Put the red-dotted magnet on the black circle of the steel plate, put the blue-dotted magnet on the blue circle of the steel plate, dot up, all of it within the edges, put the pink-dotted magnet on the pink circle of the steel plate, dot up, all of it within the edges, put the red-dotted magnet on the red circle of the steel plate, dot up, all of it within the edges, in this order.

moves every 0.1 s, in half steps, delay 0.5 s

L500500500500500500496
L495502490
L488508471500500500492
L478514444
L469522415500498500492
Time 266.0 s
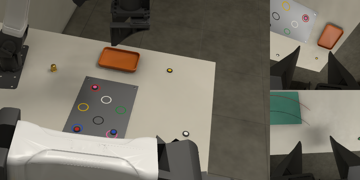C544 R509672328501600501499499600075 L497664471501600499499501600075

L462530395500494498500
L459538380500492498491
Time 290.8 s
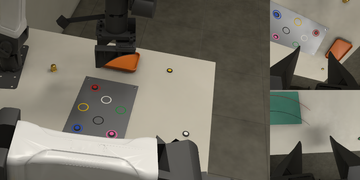C544 R509672328501600501499499600075 L487672458495600501497499600075

hold
hold
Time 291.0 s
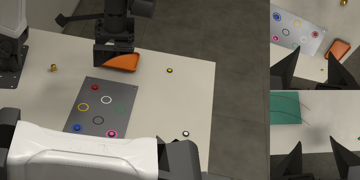C544 R509672328501600501499499600075 L486672458494600502497498600075

hold
hold
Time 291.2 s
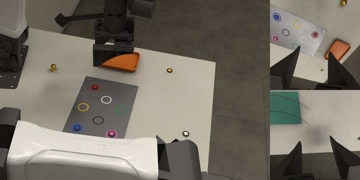C544 R509672328501600501499499600075 L486671458493600502497498600075

hold
hold
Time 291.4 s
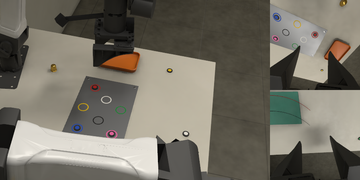C544 R509672328501600501499499600075 L486671458493600502497498600075

hold
hold
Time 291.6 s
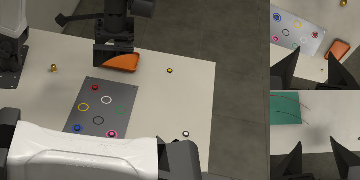C544 R509672328501600501499499600075 L486671458493600502497498600075

hold
hold
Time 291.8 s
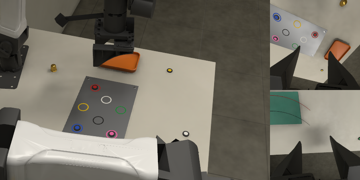C544 R509672328501600501499499600075 L486671458493600502497498600075

done
